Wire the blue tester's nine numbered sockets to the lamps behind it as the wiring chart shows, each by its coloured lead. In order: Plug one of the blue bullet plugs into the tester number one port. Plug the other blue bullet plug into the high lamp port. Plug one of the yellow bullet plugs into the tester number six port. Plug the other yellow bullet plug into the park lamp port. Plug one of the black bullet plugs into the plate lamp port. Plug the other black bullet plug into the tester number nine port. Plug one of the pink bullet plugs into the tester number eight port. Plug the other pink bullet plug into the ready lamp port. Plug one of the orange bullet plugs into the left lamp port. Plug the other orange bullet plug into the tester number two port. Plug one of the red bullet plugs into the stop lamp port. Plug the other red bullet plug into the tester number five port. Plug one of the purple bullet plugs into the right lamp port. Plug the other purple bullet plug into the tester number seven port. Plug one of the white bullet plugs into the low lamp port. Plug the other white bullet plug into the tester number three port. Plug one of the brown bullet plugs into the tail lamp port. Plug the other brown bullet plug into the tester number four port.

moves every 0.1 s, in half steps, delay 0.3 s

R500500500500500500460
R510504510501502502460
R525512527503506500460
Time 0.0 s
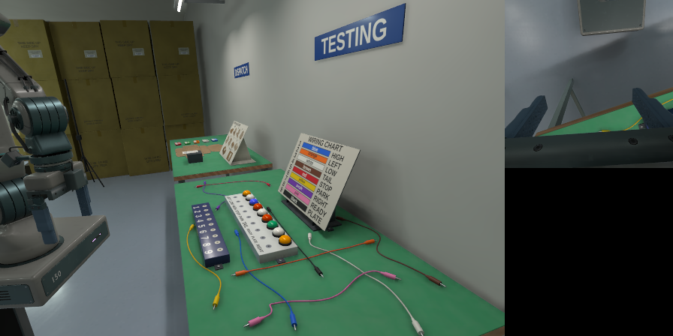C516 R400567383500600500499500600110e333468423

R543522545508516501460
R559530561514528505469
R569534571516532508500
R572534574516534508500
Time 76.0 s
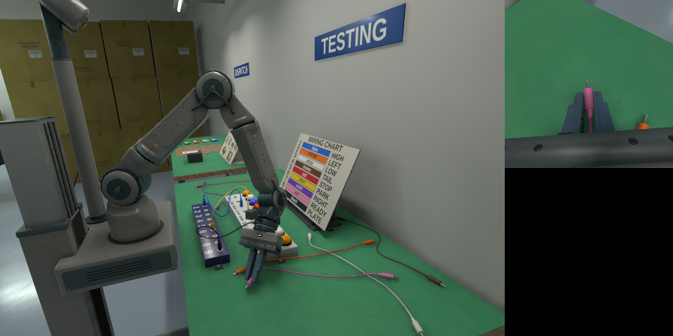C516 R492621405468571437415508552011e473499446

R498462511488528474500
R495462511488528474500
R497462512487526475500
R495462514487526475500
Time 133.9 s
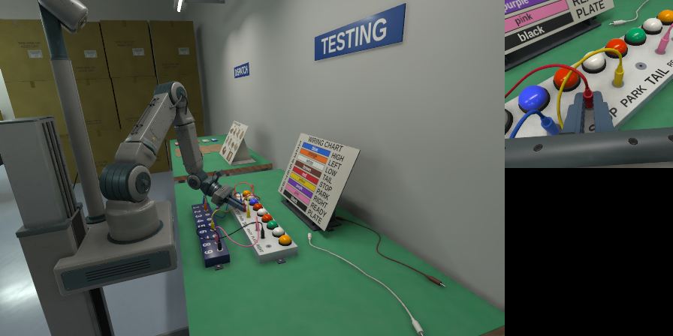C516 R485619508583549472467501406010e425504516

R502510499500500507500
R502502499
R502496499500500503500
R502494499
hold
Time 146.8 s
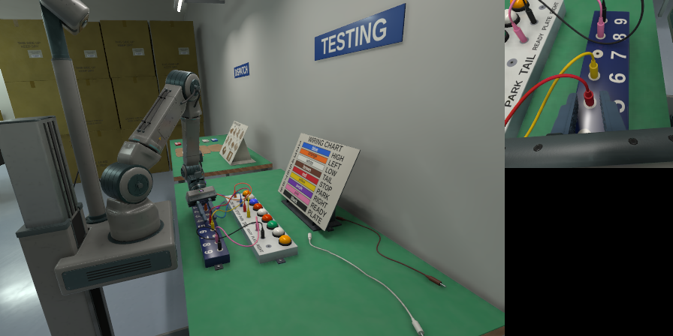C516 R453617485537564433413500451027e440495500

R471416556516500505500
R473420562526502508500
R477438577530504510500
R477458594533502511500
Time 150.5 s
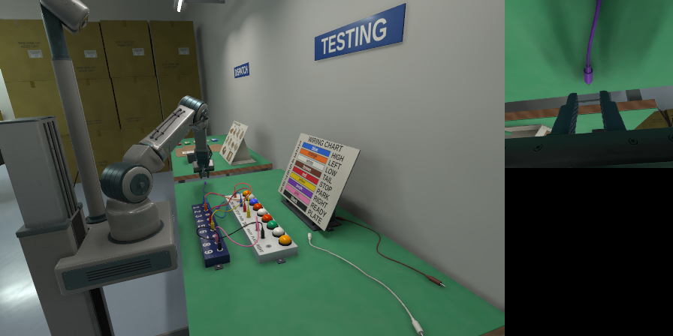C516 R424621625487576563402500480027e440519521

R502520499
R502514499
hold
R500502500
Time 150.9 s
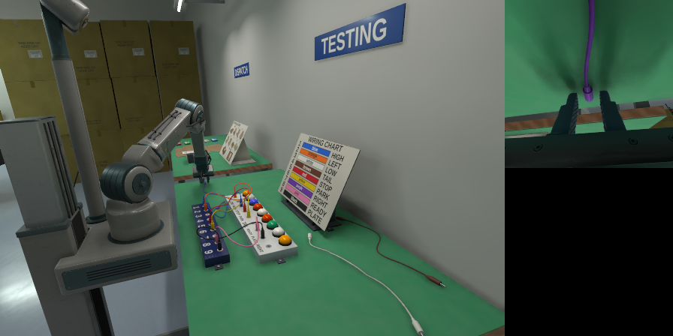C516 R423627625489576564401499483027e437522524

R500502500500500500473
hold
hold
hold
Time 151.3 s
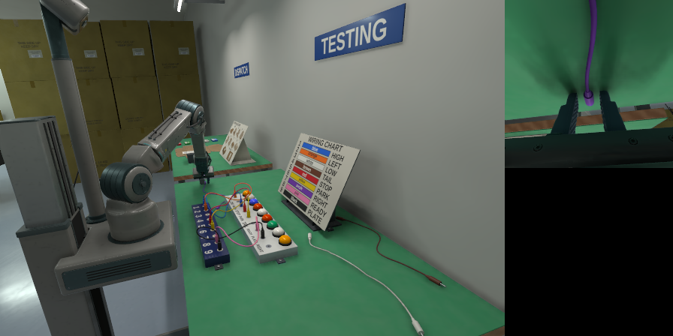C516 R423628624488576564401499483013e437522524

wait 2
R505482504500502500500
R511458505498504501500
R515426507499510506500
R519406506499516513500
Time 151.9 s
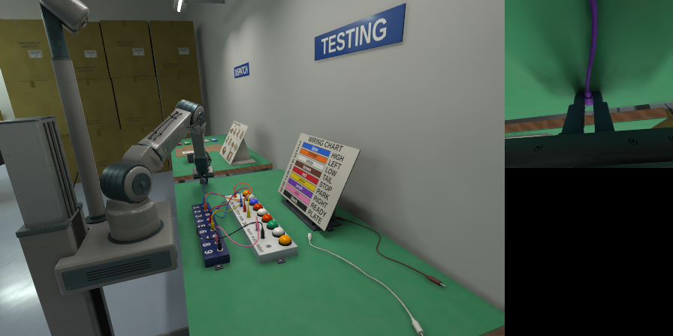C516 R424627625489576564401499484010e437522523

R523394508499520516500
R524390509499522518500
R525388511499522518500
R528390511499522518500
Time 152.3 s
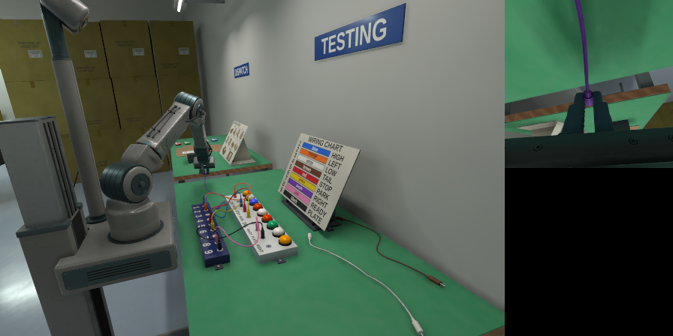C516 R428608626490576565401492494010e439512517

R531390512499524518500
R532390514499524518500
R532390514500522517500e502478479
R535392514500522517500
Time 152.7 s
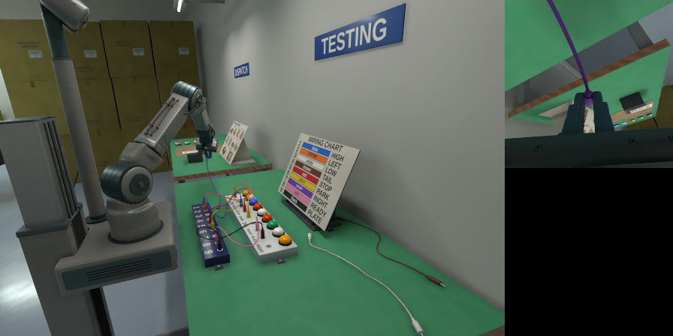C516 R434585628491575565403478512010e439504510

R538394514500522517500
R536394516499522518500
R539394513499522518500
R543394511500524517500
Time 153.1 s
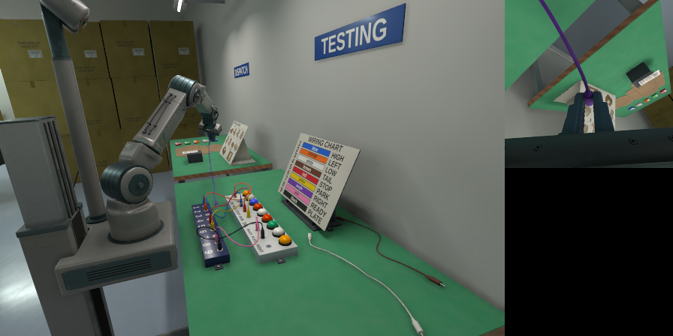C516 R441562631492574566410466527010e439500507

R551400502500524517500
R560406491501522519500
R577420476500522520500
R584434463500522520500
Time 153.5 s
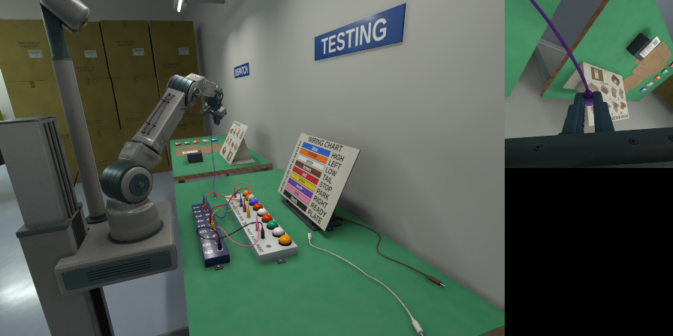C516 R452537633493574567423453544010e438500508

R588454450499522518500
R591466441499524518500
R593476437500524520500
R594482436501522519500
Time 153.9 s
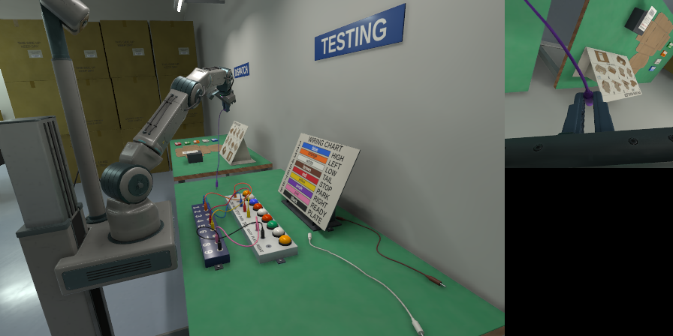C516 R470524625494573568439444555010e443501505

R593484434500522517500
R592486433499522518500
R590488429500522520500
R586492424500522520500
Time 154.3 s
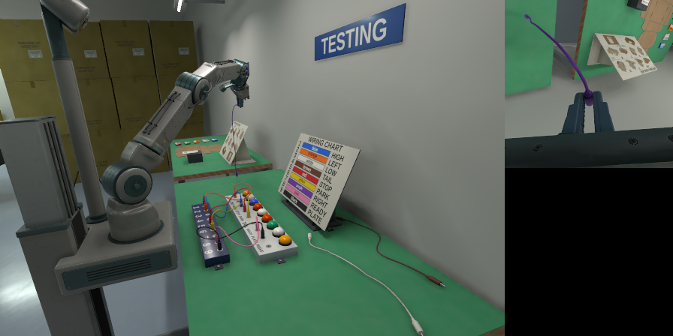C516 R487520613495572569455437563010e450498496

R578496418500522520500
R569502412500522520500
R562508405500522520500
R553514399500522520500
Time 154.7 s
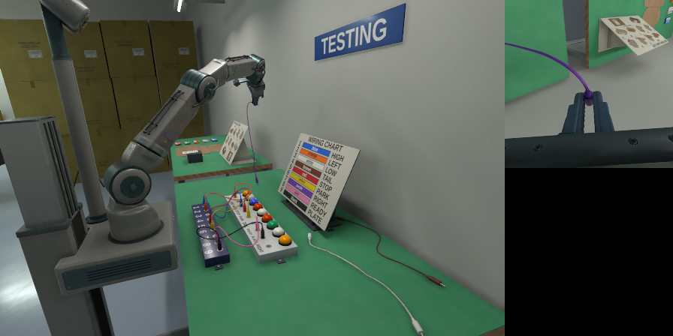C516 R506519597496572570476432569010e457497487

R540520396500522520500
R531524393500522520500
R527526391498522521500e489470424
R527528391498522521500
